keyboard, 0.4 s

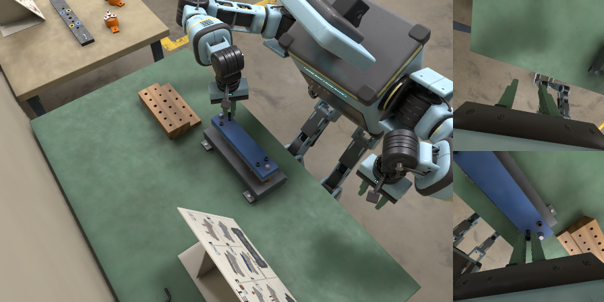R -17 878 749, 0 100 1, -99 0 -16, 11. L 346 855 435, 0 100 -1, -65 1 76, 42. Base. Camera 1028, -2 82 57, 100 3 0

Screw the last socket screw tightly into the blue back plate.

R> f12 x11
